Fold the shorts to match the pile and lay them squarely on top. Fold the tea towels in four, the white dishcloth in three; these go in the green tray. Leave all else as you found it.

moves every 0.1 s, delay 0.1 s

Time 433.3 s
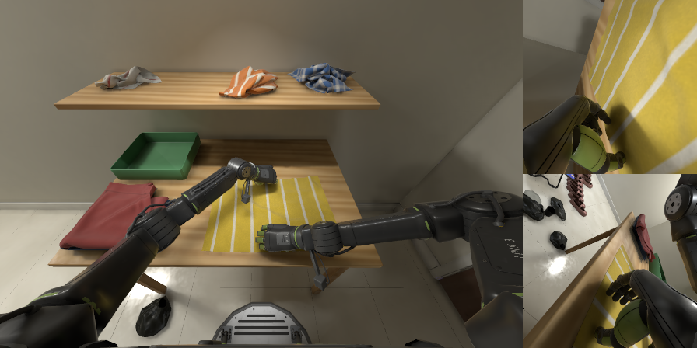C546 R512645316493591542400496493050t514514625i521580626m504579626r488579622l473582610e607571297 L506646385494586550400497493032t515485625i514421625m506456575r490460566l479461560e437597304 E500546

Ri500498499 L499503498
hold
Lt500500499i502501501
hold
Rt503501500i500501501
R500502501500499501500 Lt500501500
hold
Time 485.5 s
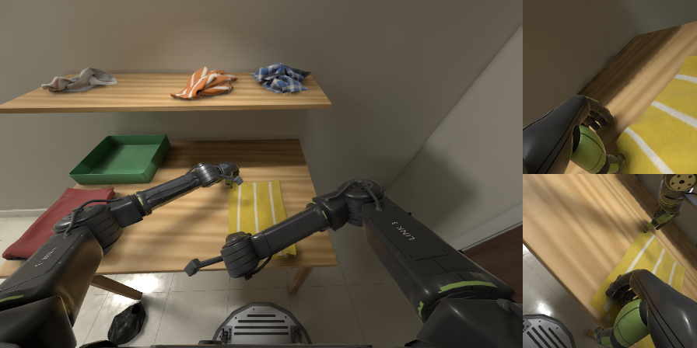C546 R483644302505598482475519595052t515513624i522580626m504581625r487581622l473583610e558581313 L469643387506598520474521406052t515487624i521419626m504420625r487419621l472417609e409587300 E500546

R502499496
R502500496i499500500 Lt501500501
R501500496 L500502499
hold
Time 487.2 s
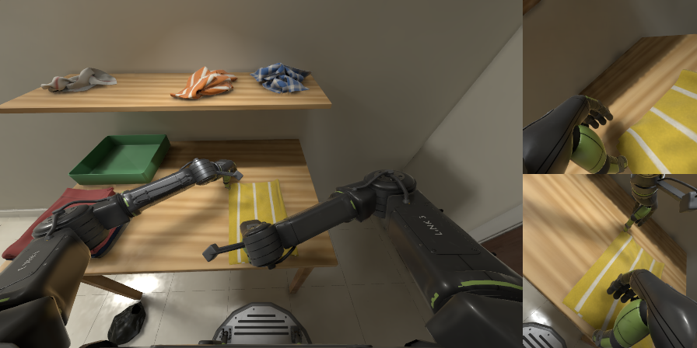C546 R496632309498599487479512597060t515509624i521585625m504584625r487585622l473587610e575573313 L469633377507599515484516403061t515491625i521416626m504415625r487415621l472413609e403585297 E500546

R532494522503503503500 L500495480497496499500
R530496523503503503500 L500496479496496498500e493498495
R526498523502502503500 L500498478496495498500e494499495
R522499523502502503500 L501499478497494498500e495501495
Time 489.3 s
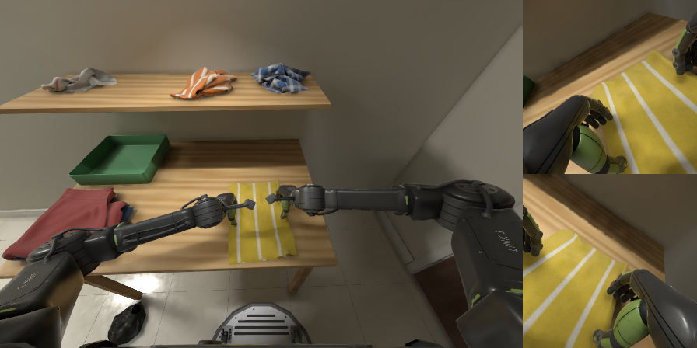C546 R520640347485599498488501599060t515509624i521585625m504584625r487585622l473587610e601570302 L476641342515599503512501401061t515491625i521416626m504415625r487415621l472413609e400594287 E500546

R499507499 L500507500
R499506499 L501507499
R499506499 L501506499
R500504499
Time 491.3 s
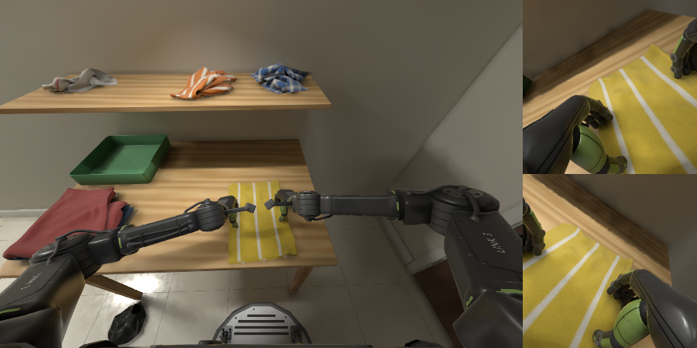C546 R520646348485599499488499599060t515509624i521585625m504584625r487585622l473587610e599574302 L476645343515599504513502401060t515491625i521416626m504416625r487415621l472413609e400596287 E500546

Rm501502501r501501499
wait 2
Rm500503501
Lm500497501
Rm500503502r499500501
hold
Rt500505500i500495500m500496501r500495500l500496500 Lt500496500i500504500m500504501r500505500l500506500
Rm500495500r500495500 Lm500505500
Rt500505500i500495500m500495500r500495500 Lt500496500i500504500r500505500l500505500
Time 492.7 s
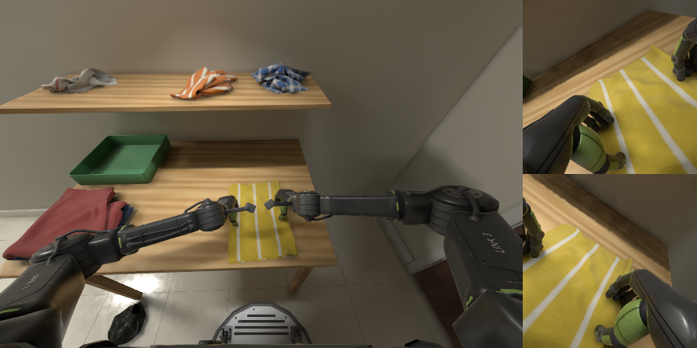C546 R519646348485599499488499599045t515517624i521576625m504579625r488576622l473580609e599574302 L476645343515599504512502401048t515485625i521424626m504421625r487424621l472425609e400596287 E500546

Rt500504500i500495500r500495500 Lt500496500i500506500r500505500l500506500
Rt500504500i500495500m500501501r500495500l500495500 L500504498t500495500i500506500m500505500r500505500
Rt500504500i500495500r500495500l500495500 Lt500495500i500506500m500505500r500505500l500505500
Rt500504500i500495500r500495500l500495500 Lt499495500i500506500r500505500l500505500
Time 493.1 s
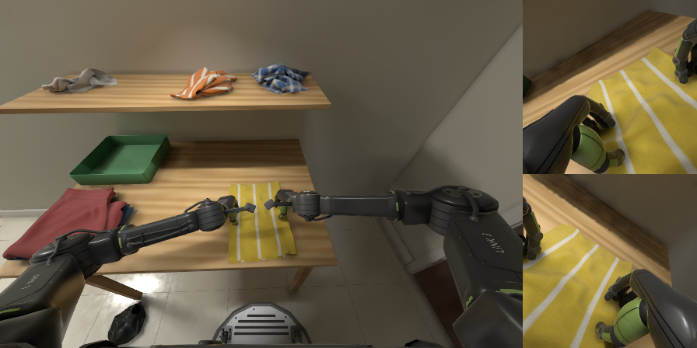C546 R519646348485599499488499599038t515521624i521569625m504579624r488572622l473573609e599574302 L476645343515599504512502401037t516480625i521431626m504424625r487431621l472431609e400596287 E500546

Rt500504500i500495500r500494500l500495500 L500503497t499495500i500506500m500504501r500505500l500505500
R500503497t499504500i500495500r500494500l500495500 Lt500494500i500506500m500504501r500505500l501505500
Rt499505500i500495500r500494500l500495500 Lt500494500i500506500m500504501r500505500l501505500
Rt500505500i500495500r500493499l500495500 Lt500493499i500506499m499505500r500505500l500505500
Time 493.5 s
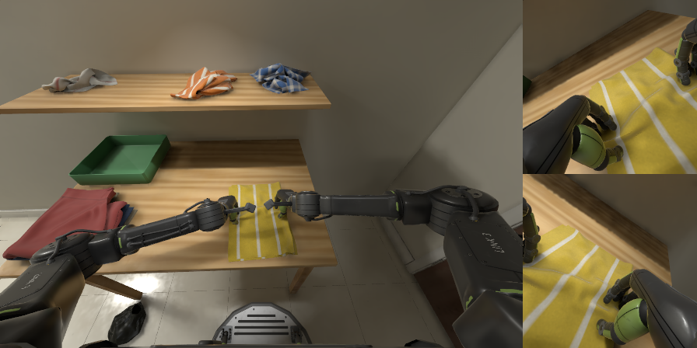C546 R519646348485599499488499599030t515526625i521563625m504578625r488568622l472566609e599574302 L476645343515599503512502401026t515474625i521438626m505428625r487437621l473437609e400596287 E500546

Rt500505500i500495500r500493499l500495500 Lt500493499i500506499m499505500r500505500l500505500
R501504498t500505500i500495500r500499499l500495500 Li500506500m500505500r500505500l500505500
Rt500505500i500494500l500495500 Lt500496500m500504500r500505500l500505500
Rt500505500i500494500l500495500 Lt500496500i500504500m500504500r500505500l500505500
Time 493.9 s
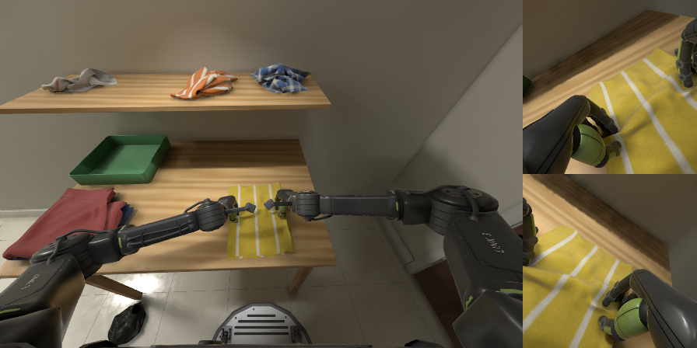C546 R519646348485599499488499599021t515531625i521557626m504578624r488565621l472560609e599574302 L476645342515599503512501401014t516468624i521445626m504433625r487443622l472443609e400596287 E500546

Rt500505500i500494500l500495500 L500504498i500506500m500504501r500505500l500505500
Rt500505500i500494500l500495500 Lt499495500m500498501r500505500l500505500
Rt500506500i500493499l500495500 Lt499494500i500506499r500505500l500505500
Rt500506499i500494498l500495500 Lr500505500
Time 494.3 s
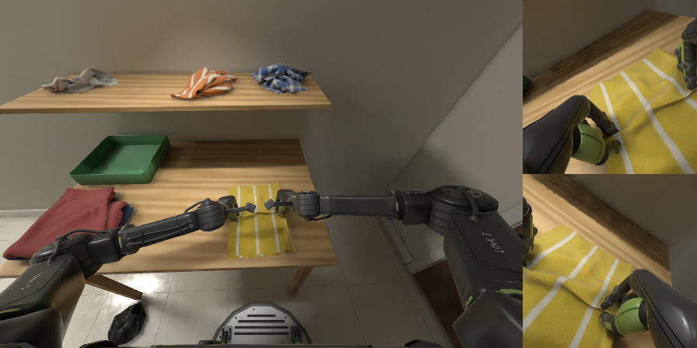C546 R519646348485599499488499599014t515536625i521552626m504578624r488566621l472554609e599574302 L476645343516599503512501401010t515467625i521449626m504434625r487449622l472450609e400596287 E500546

Rt500507499l501495500 L500503498t500493498m500501501r500499500l501496500
Rt500507499i500498499m500501501l500498500 Lt501482494i499511496m500505499l501495500
Rt501513496i499493498m500499501l501510500 Lt502472488i498516493m500508498l500496500
Rt502523491i498486495m500495500r500498500 Lt503469486i498517492m500509497
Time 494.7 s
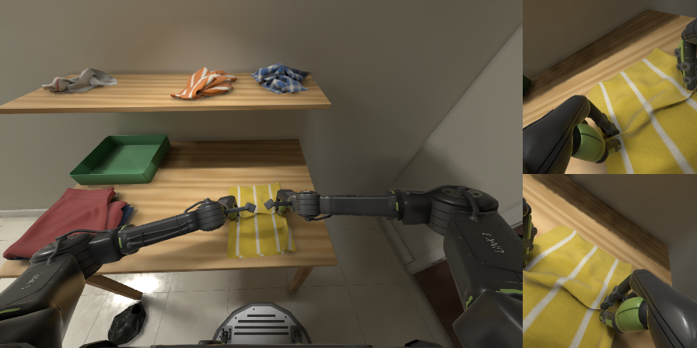C546 R519646348485599499488499599011t516539625i521552626m504578624r488566621l472552609e599574302 L476645342516599503512501401007t516465625i522450626m504436624r487448622l473446609e400596287 E500546

Rt503530485i498481492m500493499r500497499l500508500 Li497517492r500501500l500501500
Rr500497499
Rt504528486i499480491m500495499r500497499 Lm500501500
Rt505527487l500499500
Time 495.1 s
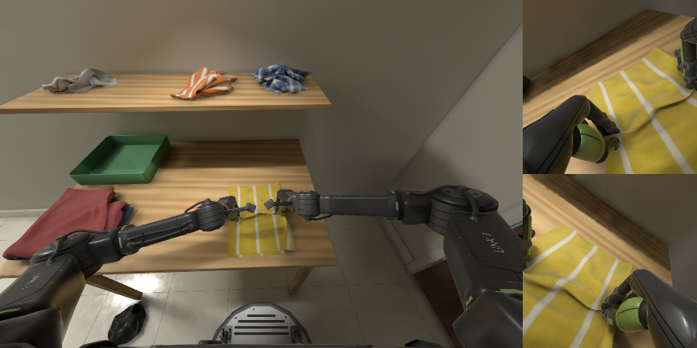C546 R519646348485599498488500599004t513543624i521553626m504573623r488563621l472560609e599574302 L477645342516599502512501401002t515462624i523449626m504441622r487449622l473447609e400596287 E500546

hold
R501503497
L499503499
R501504498t508519490
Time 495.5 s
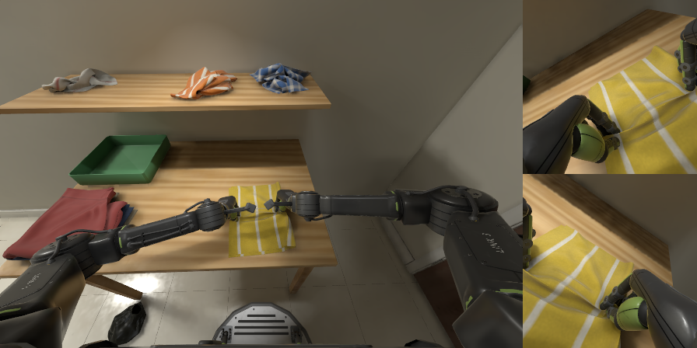C546 R519646348485599498488500599000t510552620i522550626m504571623r488562620l472559609e599574302 L477645342516599503512501401002t515462624i523449626m504441623r487449622l473447609e400596287 E500546

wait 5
R501504498
hold
hold
hold
hold
L499504500
hold
L499503499
hold
hold
Ri497483492
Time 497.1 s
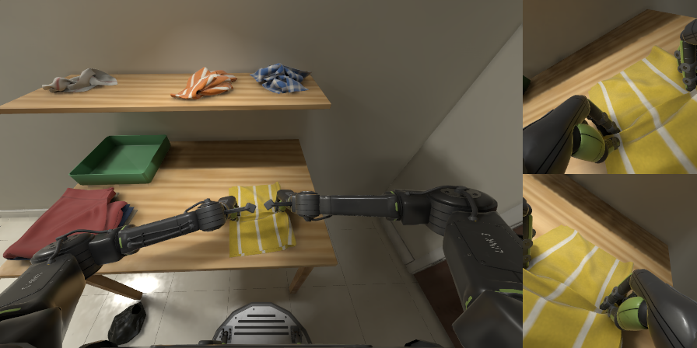C546 R519646348485599499488499599000t510552620i522550625m504571623r488562620l472559609e599574302 L477645342516599503512501401002t515462624i523449626m504441623r487449622l473447609e400596287 E500546

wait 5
R501498498 L499497499
R501491497 L499491499
R501486498t508516492 L499487500
R501483499 L499485499
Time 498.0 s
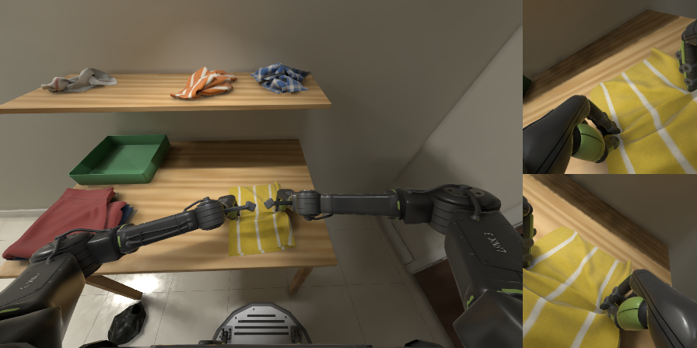C546 R519643347485599498488501599000t510553620i522549625m504571623r488563620l472559609e600572302 L476642342516599502512500401002t515461624i523448626m504441623r487449622l473447609e400595287 E500546

R501482499 L499484499500500501500
R500483499 L499483499
R500483499 L499483500
R500483499 L499483500
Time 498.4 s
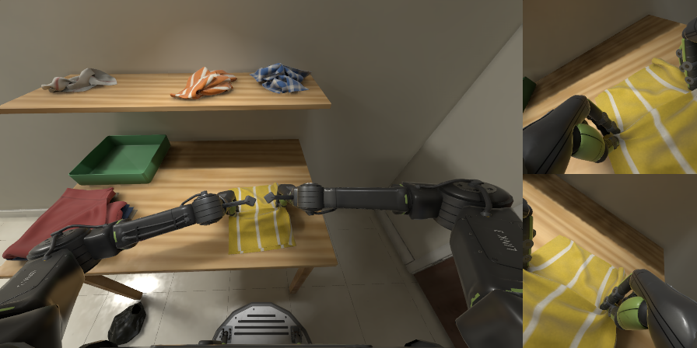C546 R519636347485599498488500599000t510553620i522549625m504571623r488563620l472559609e601568302 L476635342515599502513500401001t515461624i523448626m504441623r487449622l473447609e400593289 E500546

R500481499501500501500 L499482499501501500500
R501480499503501501500 L498481499503501500500
R500479498506501500500 L498480498505501501500
R499479498507501500500 L498479499507501501500e496491503
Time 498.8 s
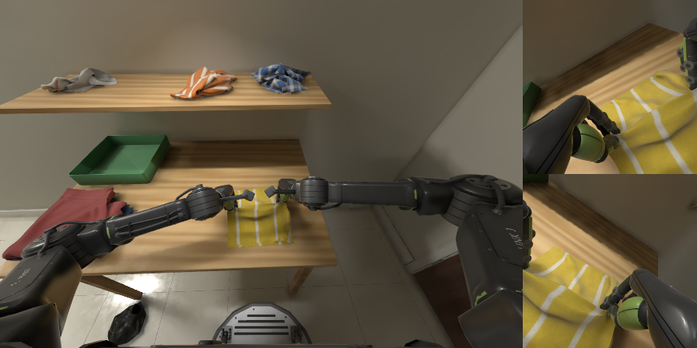C546 R519627347484599503489495599000t510553620i522549625m504571623r488563620l472559609e602565302 L476627342515599506511504401001t515461624i523448626m504441623r487449622l473447609e399590290 E500546

R498478498507501501500 L497478499507501501500
R497477499507501501500 L496478499507501501500m500502499
R496477499507501500500 L495477500508501501500
R496479498507501500500 L495478500508501501500
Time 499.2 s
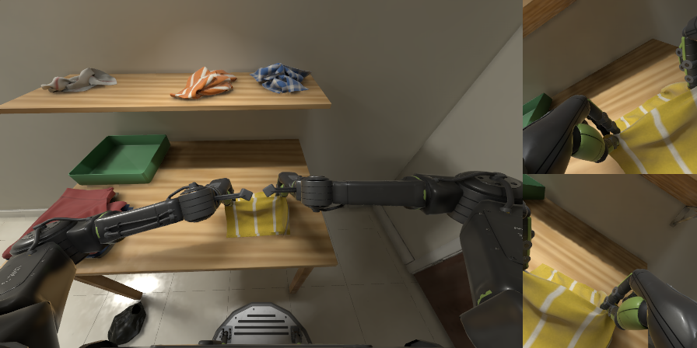C546 R517617347483598514491485598000t510553620i522549625m504571623r488563620l472559609e603563302 L474617342514598517510516402001t515461624i524448626m504441623r487449622l473447609e396587290 E500546

R495481498507501501500 L494480501507501501500
R495482498508501501500 L493482501508501501500
R494483498509502500500 L493483501509502500500
R493485498509503500500 L492485501509503500500
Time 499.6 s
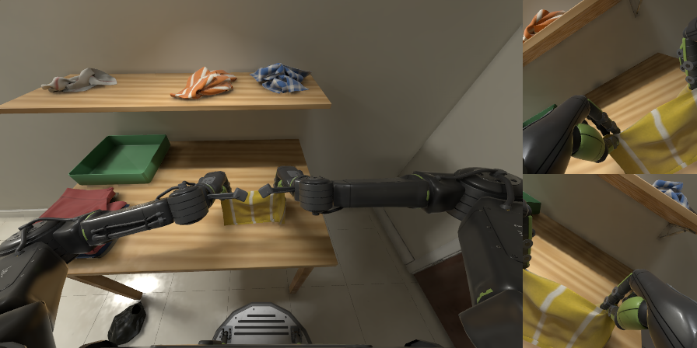C546 R515610347483595526493473596000t510553620i522549625m504571623r488563620l472559609e601562304 L472609344513595529508528404001t515460623i524448626m504441623r487449622l473447609e393584288 E500546

R491486499509504500500e487498509 L490486503509504500500
R489487499509504499500e481481515 L489487504510504500500
R488488500510504499500e473457520 L488487505510504499500
R488488501510504499500e467449519 L487488505509504499500t503474488
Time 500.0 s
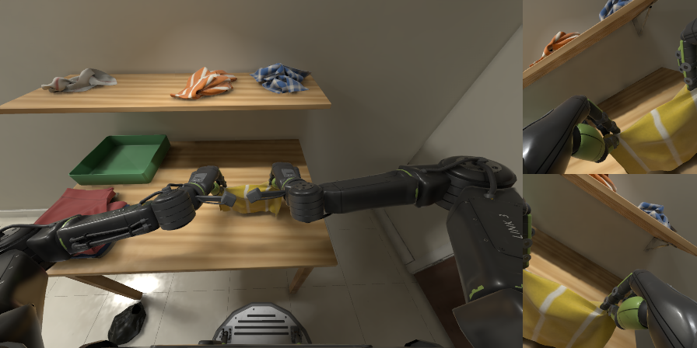C546 R510604348485590540499459591000t510554619i522549625m505571623r488562620l472559609e592554310 L467604346516590541502541409001t515460623i524448626m504441623r487449622l473447609e387581283 E500546

R488488502509504499500e465460514 L486488506509504499500
R487489501509504499500e466473511 L486489507510504499500e483489482
R487490501508504499500e468482509 L485490507509504500500i495520491
R486489502508503499500e469487507 L484489508509504500500
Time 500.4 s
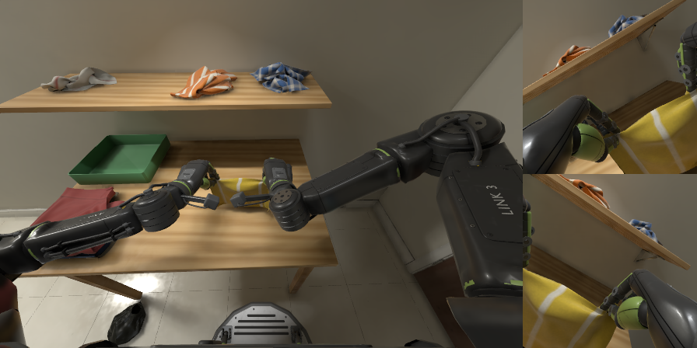C546 R504599350488584553503447585000t509555619i522549625m505571624r488562620l472559609e578540315 L461599350519583552497553415001t515460623i524447626m504440623r487449622l473447609e380576275 E500546

R485493502508503499500e469493506 L485492509508504499500
R485493502508504500500e470496505 L484493509508503499500
R485494502507503500500e470498503 L484493509508503500500
R485494502507503499500e473500503 L484494509508503500500
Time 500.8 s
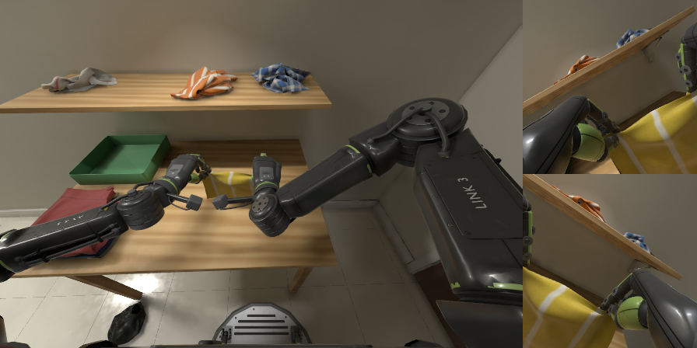C546 R497596351492577563507438578000t509555619i521548625m505571624r488562620l472559609e564538317 L454595354523577560493563422001t515459623i524447627m504440623r487449622l473447609e375572268 E500546

R485494503507503499500e474501502 L484495509508503499500
R485496503507503500500e474502501 L484495509507503499500
R485497502507503500500e474503500 L484497509507503500500
R485497502507503500500e473503499 L484497510507502500500
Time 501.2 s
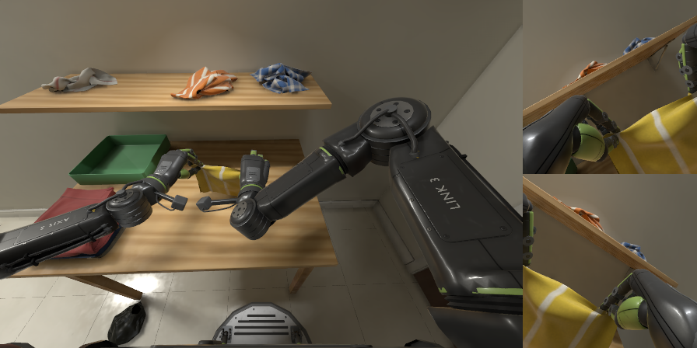C546 R490594353495570571510430570000t510555619i521548625m505571624r488562620l472559609e553538318 L448593359526569567490571430001t515459623i524447627m504440623r487449622l473447609e373570262 E500546

R485498503507503500500e476503499 L484498509507502500500
R486498503506502499500e478504498 L485498508506503500500
R492499501e486502498 L491499505
R499499499501500500500 L497499502
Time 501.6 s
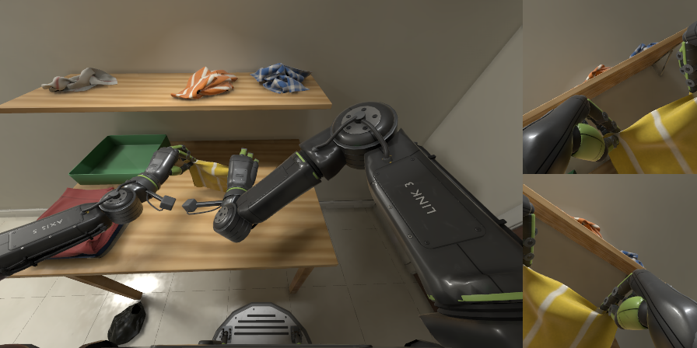C546 R484593355498564576511424564000t510555619i521548625m505571624r488562620l472559609e545540317 L442593362528564571488576436001t515459623i524447627m504440623r487449622l473447609e372570259 E500546

hold
hold
L500499499
hold
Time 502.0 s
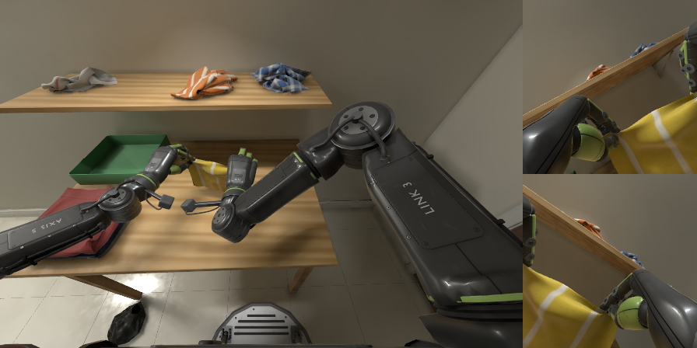C546 R484593355498564577512424564000t510555619i521548625m505571624r488562620l472559609e544539317 L442593363529564571488576436001t515459623i524447627m504440623r487449622l473447609e372570259 E500546

hold
hold
hold
hold
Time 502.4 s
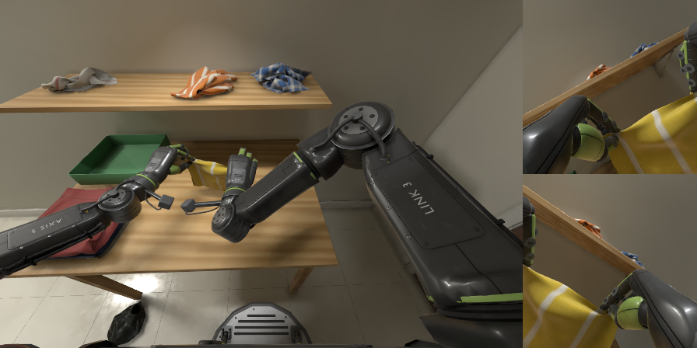C546 R484593355498564577512424564000t510555619i521548625m505571624r488562620l472559609e544539317 L442593363529564571488576436001t515459623i524447627m504440623r487449622l473447609e372570259 E500546

hold
hold
hold
hold
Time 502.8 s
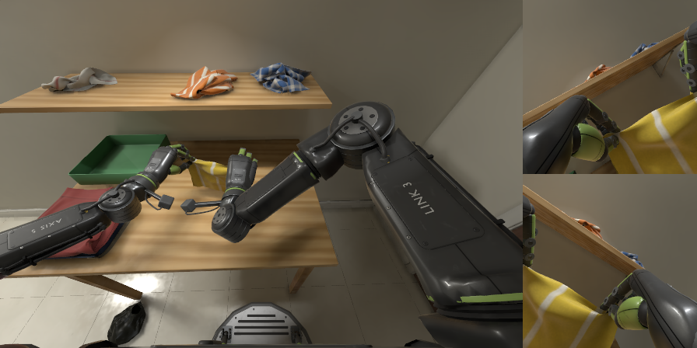C546 R484593355498564577512424564000t510555619i521548625m505571624r488562620l472559609e544539317 L442593363529564571488576436001t515459623i524447627m504440623r487449622l473447609e372570259 E500546

hold
hold
hold
hold
hold
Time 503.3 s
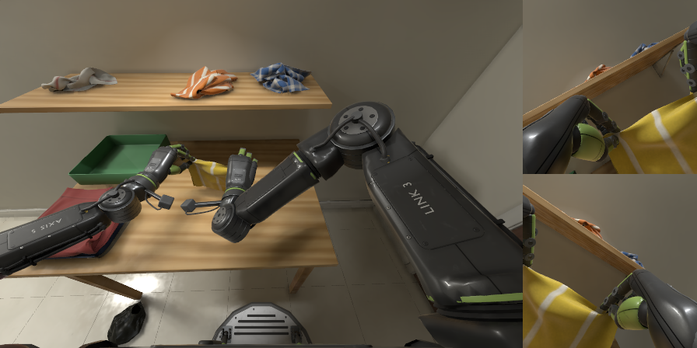C546 R484593355498564577512424564000t510555619i521548625m505571624r488562620l472559609e544539317 L442593363529564571488576436001t515459623i524447627m504440623r487449622l473447609e372570259 E500546

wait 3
Re502502500 Le499503499
R502498499e503504500 L500498499e499506500
Re504504499 Le498507500
Re504504499 L500497499501500500500e498507500
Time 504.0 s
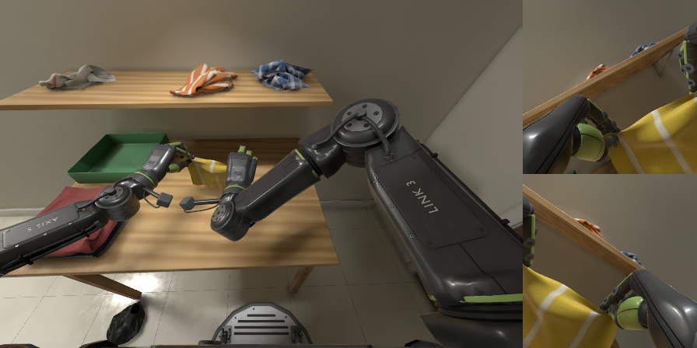C546 R484589355498564577512424564000t510555619i521548625m505571624r488562620l472559609e545537317 L442589363529564571488576436001t515459623i524447627m504440623r487449622l473447609e372568259 E500546

Re504505499 Le498508500
Re505506498 Le498509500
Re505507498 Le498511500
Re506507498 Le499512500
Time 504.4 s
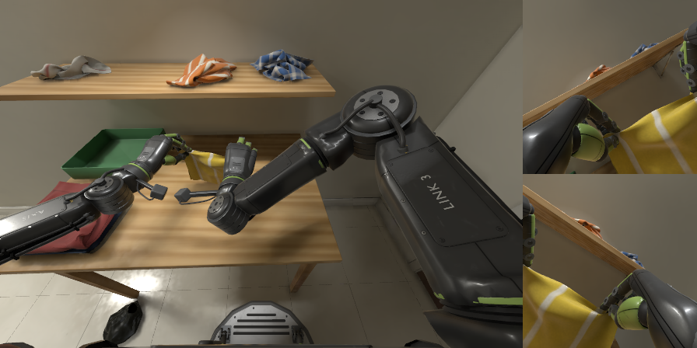C546 R484581355498564577512424564000t510555619i521548625m505571624r488562620l472559609e547532316 L442581363529564571488576436001t515459623i524447627m504440623r487449622l473447609e371565259 E500546

Re505506497 Le499511500
Re505507497 Le499511501
Re505507497 Le499512501
Re505507497 Le499512501
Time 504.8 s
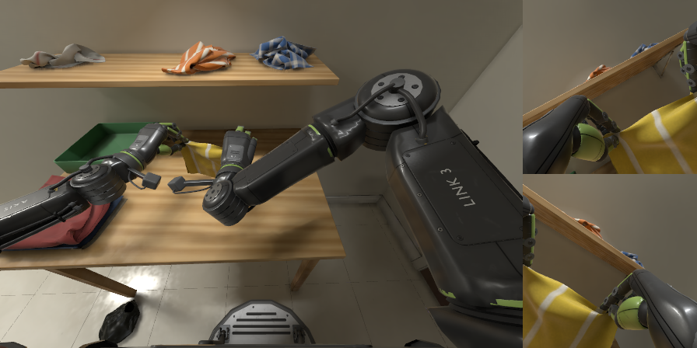C546 R484573355498564577512424564000t510555619i521548625m505571624r488562620l472559609e549527315 L442572363529564571488576436001t515459623i524447627m504440623r487449622l473447609e370561260 E500546

Re505507496 Le499512501
R502499498e505508496 L501499500e499513501
Re504507497 Le500511501
Re504506497 Le500509500
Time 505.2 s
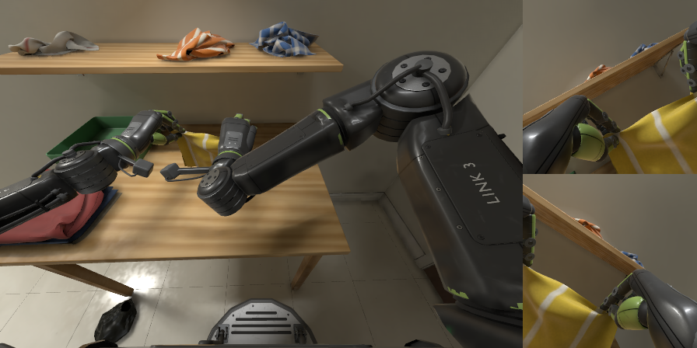C546 R484565355498564577512424564000t510555619i521548625m505571624r488562620l472559609e550522314 L442565363529564571489576436001t515459623i524447627m504440623r487449622l473447609e370558260 E500546

Re503505498 Le500507500
R502499499e502504498 L500499499e500505499
R502499499 Le500502500
hold
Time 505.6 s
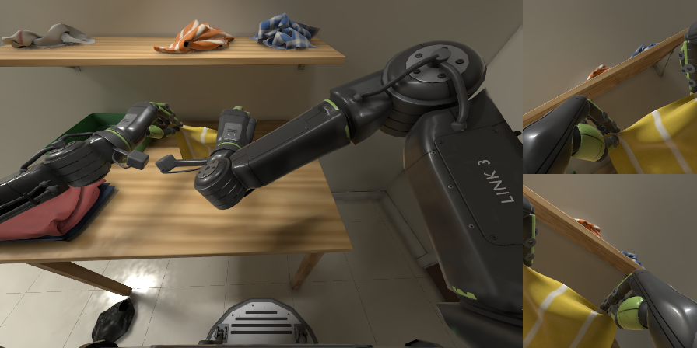C546 R484561355498564577512424564000t510555619i521548625m505571624r488562620l472559609e552520313 L442560363529564571489576437001t515459623i524447627m504440623r487449622l473447609e370557261 E500546

hold
hold
hold
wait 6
B501502501
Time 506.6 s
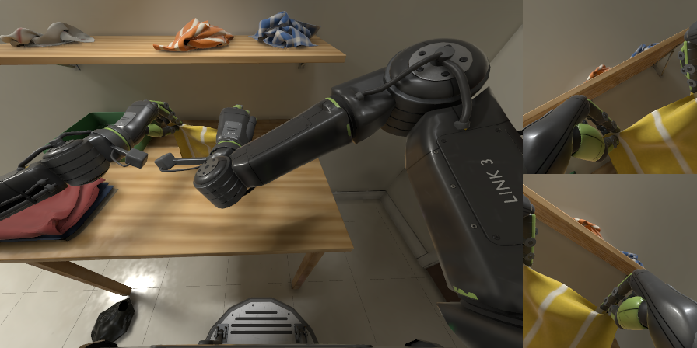C546 R484561355498564577512424564000t510555619i521548625m505571624r488562620l472559609e552519313 L442560363529564571489576436001t515459623i524447627m504440623r487449622l473447609e370557261 E500546

B503508502
B505516505
B508524508
B510532510
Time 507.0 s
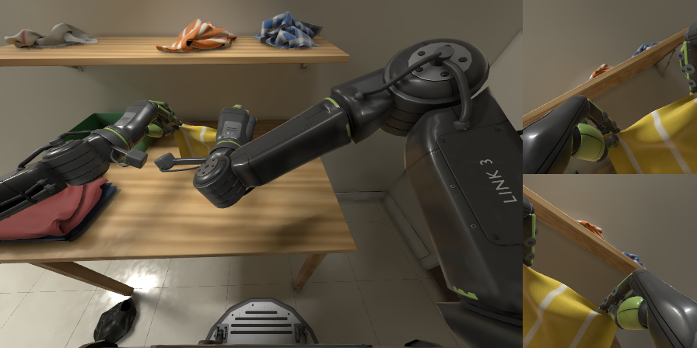C546 R484560355498564577512424564000t510555619i521548625m505571624r488562620l472559609e551520313 L441560363529564572488576437001t515459623i524447627m504440623r487449622l473447609e369557261 E500546

B512538511
B514544514
B516549516
B517553517
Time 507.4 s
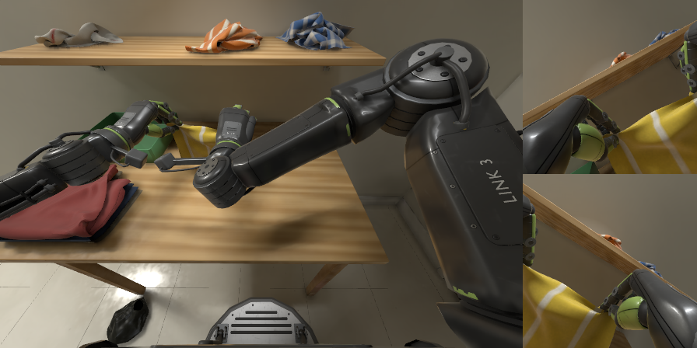C546 R484561355498564577512424564000t510555619i521548625m505571624r488562620l472559609e548520314 L441560363529564572489576437001t515459623i524447627m504440623r487449622l473447609e367557261 E500546

B518557518
B518559518
B519560518
B519561519
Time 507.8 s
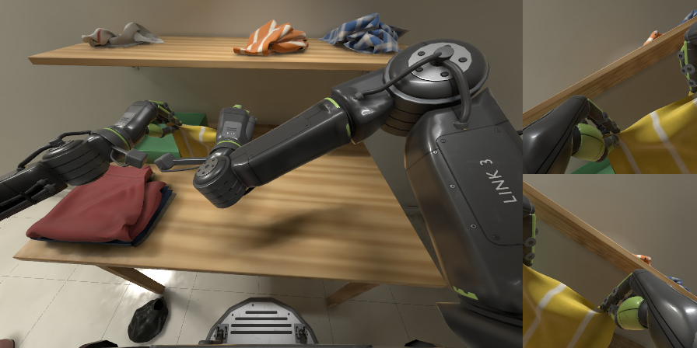C546 R484561355498564577512424564000t510555619i521548625m505571624r488562620l472559609e548519314 L442560363529564571489576436001t515459623i524447627m504440623r487449622l473447609e367557261 E500546

B519559519
B518557518
B517554517
B516550516
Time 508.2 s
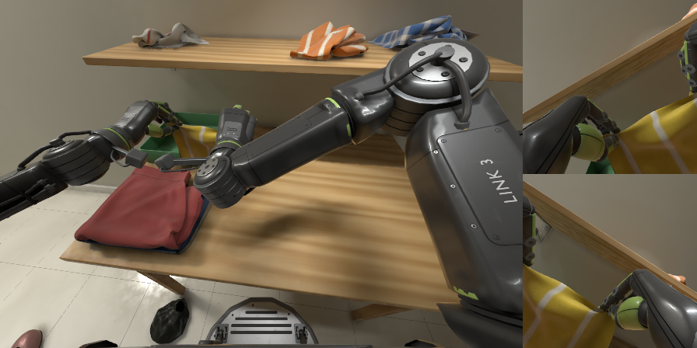C546 R484561355498564577512424564000t509555619i521548625m505571624r488562620l472559609e549519314 L442560363529564571489576436001t515459623i524447627m504440623r487449622l473447609e367557260 E500546

B514545514
B512539512
B510532510
B508525508
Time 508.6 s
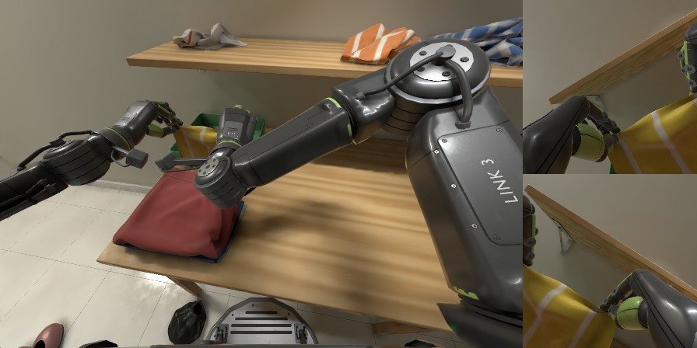C546 R485561355498564577511424564000t509555619i521548625m505571624r488562620l472559609e551519313 L442560363529564571489576436001t515459623i524447627m504440623r487449622l473447609e369557261 E500546

B506517506
B504509503
hold
hold
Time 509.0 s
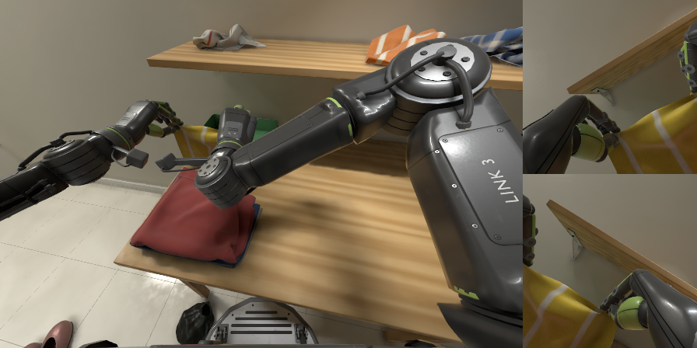C546 R485561355498564577512424564000t509555619i521548625m505571624r488562620l472559609e553519312 L442560363529564571489576436001t515459623i524447627m504440623r487449622l473447609e371557261 E500546

hold
hold
hold
hold
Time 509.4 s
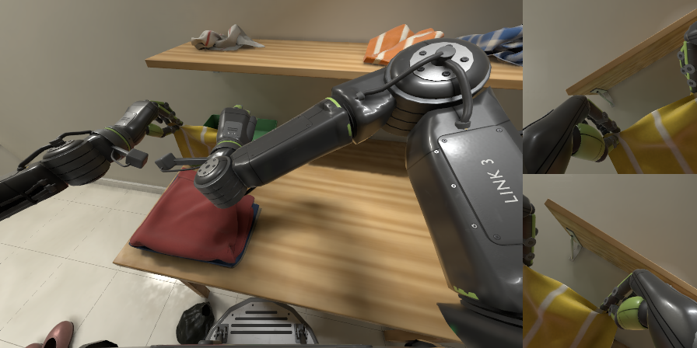C546 R484560355498564577512424564000t509555619i521548625m505571624r488562620l472559609e552519313 L442560363529564572489576437001t515459623i524447627m504440623r487449622l473447609e370557261 E500546

hold
hold
R501499499 L501498499
hold
hold
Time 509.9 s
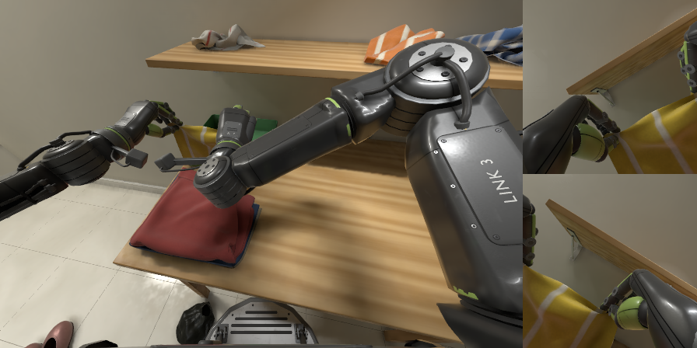C546 R484561355498564577512424564000t509555619i521548625m505571624r488562620l472559609e552520313 L442560363529564571489576436001t515459623i524447627m504440623r487449622l473447609e370557261 E500546

L501499499
hold
hold
hold
hold
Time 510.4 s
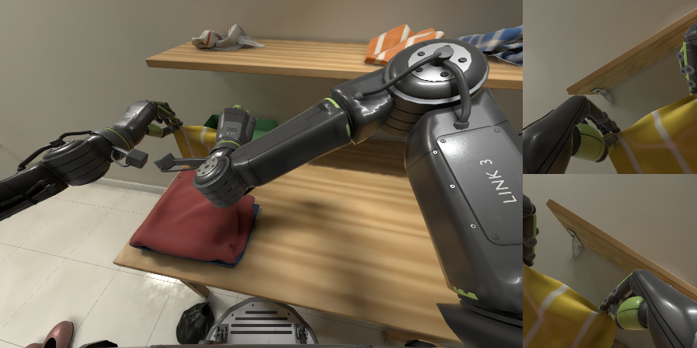C546 R484561355498564577512424564000t509555619i521548625m505571624r488562620l472559609e552520313 L442560363529564572489576437001t515459623i524447627m504440623r487449622l473447609e370557261 E500546

hold
hold
hold
R504499507502500500500e499494497 L503499508501500500500
R506499516503500500500e499489495 L505499517503500500500
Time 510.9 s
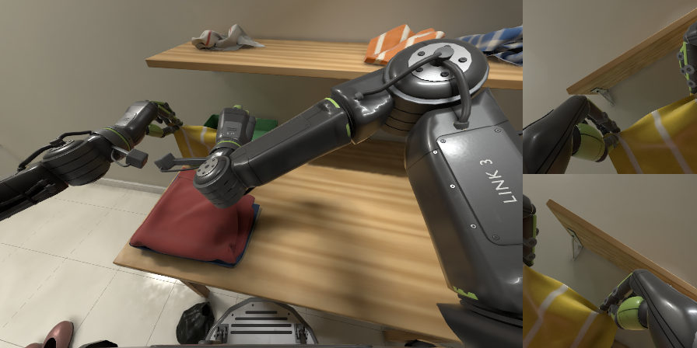C546 R484561356498564577512424564000t509555619i521548625m505571624r488562620l472559609e552519312 L442560363529564572489577437001t515459623i524447627m504440623r487449622l473447609e371558262 E500546

R507499521503500500500 L506499522504500499500
R507499522504500499500 L506500523504500499500
R508499524504500499500 L506501524504500500500
R508499525505500499500 L507500525504500499500
